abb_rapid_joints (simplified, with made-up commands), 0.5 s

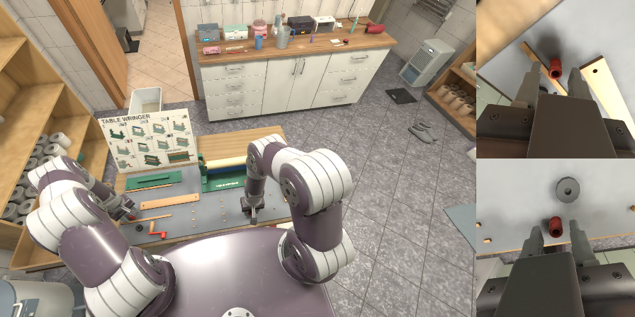R joints -14 33 81 66 18 1 -4, 307 -126 912, -1 0 -100, 0 -100 0, 40. L joints 35 63 32 71 -1 13 11, 387 415 912, 0 1 -100, 71 -71 0, 41. Torso joints 945. Base. Camera 12 -11 1809, 55 -10 -83, -18 -98 0
T_ROB_R: MoveAbsJ [-13.9,33.1,80.5,66.1,17.6,0.7,-3.8], v10, fine, tool0;
T_ROB_R: g_MoveTo 40.0;
T_ROB_L: MoveAbsJ [34.5,63.2,31.6,71.5,-0.9,13.2,11.2], v10, fine, tool0;
T_ROB_L: g_MoveTo 40.9;
Set_torso [944.8];
Set_base [0.0,0.0,0.0];

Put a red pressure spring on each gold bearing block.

T_ROB_R: MoveAbsJ [-14.0,32.9,79.2,67.9,17.4,0.5,-3.6], v20, fine, tool0;
T_ROB_R: g_MoveTo 0.0;
T_ROB_L: MoveAbsJ [34.5,62.4,31.7,72.1,-0.7,13.6,11.1], v10, fine, tool0;
T_ROB_L: g_MoveTo 0.9;
